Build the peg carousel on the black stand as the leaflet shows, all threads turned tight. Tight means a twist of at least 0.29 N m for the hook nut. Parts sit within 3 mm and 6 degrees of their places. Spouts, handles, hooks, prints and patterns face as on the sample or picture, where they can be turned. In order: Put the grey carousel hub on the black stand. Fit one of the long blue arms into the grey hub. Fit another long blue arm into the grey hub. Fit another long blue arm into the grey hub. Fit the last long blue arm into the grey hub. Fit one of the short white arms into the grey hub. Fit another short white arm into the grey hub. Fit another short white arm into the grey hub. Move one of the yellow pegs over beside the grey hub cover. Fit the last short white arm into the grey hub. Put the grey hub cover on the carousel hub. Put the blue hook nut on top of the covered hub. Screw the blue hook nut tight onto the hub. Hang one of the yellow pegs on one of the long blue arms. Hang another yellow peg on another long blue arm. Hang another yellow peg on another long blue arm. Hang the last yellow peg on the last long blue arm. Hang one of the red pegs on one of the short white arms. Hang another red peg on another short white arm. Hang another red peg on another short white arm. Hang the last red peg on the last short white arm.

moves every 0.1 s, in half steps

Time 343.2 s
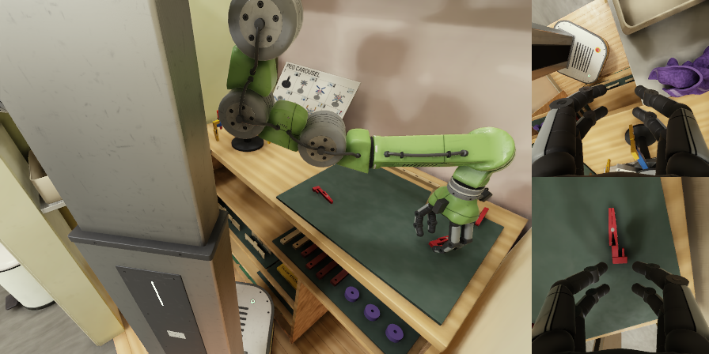C537 R606626356500600500529500404034t518475647i518525647m482525646r482475647e531566373 L421600457505600502474500597039t518527647i518473646m482473647r482527646e402566387

hold
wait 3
R500516500e500494500
R500532500e500500500
R499534502e499510502
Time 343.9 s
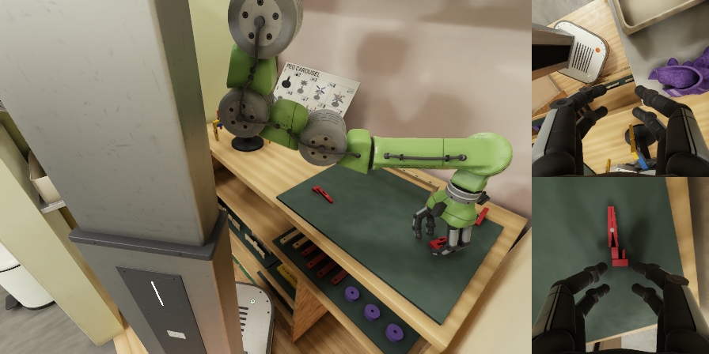C537 R606630356499600500529500404034t518475647i518525647m482525646r482475647e531565373 L421600457505600502474500597039t518527647i518473646m482473647r482527646e402566387

R499524502e497510500
R498514499
R498504499498500499500
R497500500
